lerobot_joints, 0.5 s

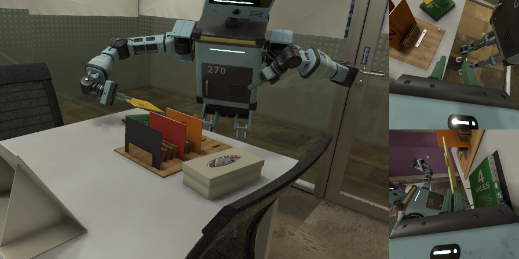R joints 82 80 -86 77 -11 87 -43, 398 -414 138, -1 98 -20, 21 -19 -96, 3. L joints 94 64 -59 128 -58 73 -49, 349 155 262, -23 -67 -71, -94 33 -1, 39. Torso joints 405. Base. Camera 1844 225 576, -92 -20 -34, -23 97 7
{"right_j1.pos": 82.4, "right_j2.pos": 79.5, "right_j3.pos": -86.5, "right_j4.pos": 77.0, "right_j5.pos": -11.0, "right_j6.pos": 87.2, "right_j7.pos": -43.2, "right_grip.pos": 3, "left_j1.pos": 94.2, "left_j2.pos": 64.0, "left_j3.pos": -59.2, "left_j4.pos": 127.8, "left_j5.pos": -58.4, "left_j6.pos": 73.4, "left_j7.pos": -49.2, "left_grip.pos": 35, "t1.pos": 405.1, "forward.pos": 0.0, "left.pos": 0.0, "turn_left.pos": 0.0}

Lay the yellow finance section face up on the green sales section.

{"right_j1.pos": 78.4, "right_j2.pos": 78.5, "right_j3.pos": -94.7, "right_j4.pos": 75.6, "right_j5.pos": -5.2, "right_j6.pos": 88.9, "right_j7.pos": -48.6, "right_grip.pos": 0, "left_j1.pos": 94.1, "left_j2.pos": 64.1, "left_j3.pos": -59.3, "left_j4.pos": 127.8, "left_j5.pos": -58.4, "left_j6.pos": 73.3, "left_j7.pos": -49.3, "left_grip.pos": 35, "t1.pos": 405.7, "forward.pos": 0.1, "left.pos": -0.2, "turn_left.pos": 0.0}
